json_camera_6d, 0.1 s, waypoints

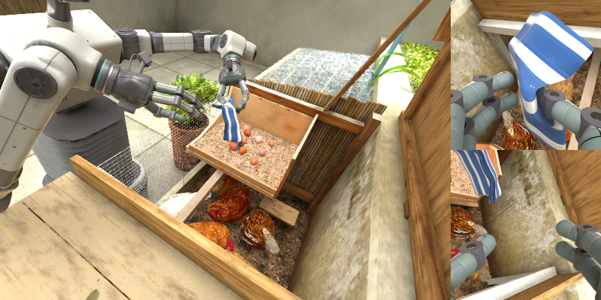R -88 -82 478, 79 31 53, 58 -13 -80, 59, tips 0 -39 145, 12 37 147, -12 38 146. L 25 -139 701, 2 98 -20, -98 6 21, 12, tips 0 12 144, 12 -20 146, -12 -14 147. Camera 799, 14 -74 -66
{"right": {"position": [-0.088, -0.082, 0.478], "rotation": [0.182, -0.942, 0.283, 0.583, -0.129, -0.803], "gripper": 0.059, "thumb": [0.000, -0.039, 0.145], "index": [0.012, 0.037, 0.147], "middle": [-0.012, 0.038, 0.146]}, "left": {"position": [0.025, -0.139, 0.701], "rotation": [-0.219, -0.191, -0.957, -0.976, 0.058, 0.211], "gripper": 0.012, "thumb": [0.000, 0.012, 0.144], "index": [0.012, -0.020, 0.146], "middle": [-0.012, -0.014, 0.147]}}

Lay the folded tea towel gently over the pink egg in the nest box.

{"right": {"position": [-0.093, -0.064, 0.455], "rotation": [0.314, -0.909, 0.274, 0.495, -0.089, -0.864], "gripper": 0.059, "thumb": [0.000, -0.039, 0.145], "index": [0.012, 0.037, 0.147], "middle": [-0.012, 0.037, 0.146]}, "left": {"position": [0.071, -0.157, 0.764], "rotation": [-0.288, -0.043, -0.957, -0.948, 0.152, 0.278], "gripper": 0.000, "thumb": [0.000, -0.004, 0.137], "index": [0.012, -0.006, 0.141], "middle": [-0.012, 0.005, 0.138]}}
